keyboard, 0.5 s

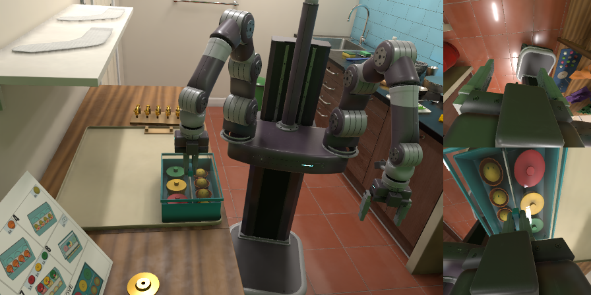R -50 577 855, -1 100 0, -99 -1 -14, 13. L 526 655 780, 0 100 0, -99 0 13, 94. Base. Camera 681, 4 50 87, 100 -8 0

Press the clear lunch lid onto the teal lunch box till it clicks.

R> a1 f13 x13
